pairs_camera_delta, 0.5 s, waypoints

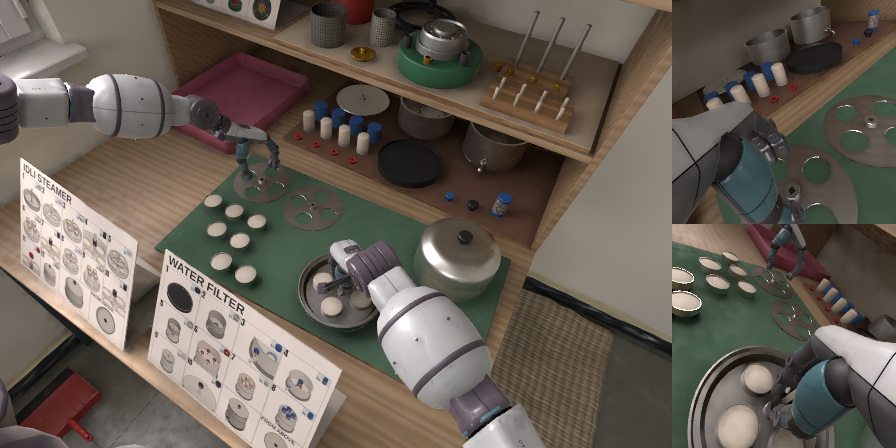R 16 139 976, -4 64 77, -22 -76 61, 10, tips 21 41 153, 34 71 155, 9 72 154. L -231 -171 1235, 12 76 64, -78 47 -42, 63, tips 21 -16 153, 34 -100 155, 9 -100 155. Base. Camera 926, 3 -63 -77

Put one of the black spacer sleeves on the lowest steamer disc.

R: position x=+0 y=+7 z=+8 rotation rx=+0.2 ry=+0.1 rz=+0.0 grip=-10 thumb thumb_x=+2 thumb_y=+12 thumb_z=-3 index index_x=-2 index_y=-7 index_z=-3 middle middle_x=-1 middle_y=-4 middle_z=-2 | L: position x=+0 y=+0 z=+0 grip=+1 thumb thumb_x=+0 thumb_y=+0 thumb_z=+0 index index_x=+0 index_y=+0 index_z=+0 | base forward=+0 left=+0 turn_left=+0.0
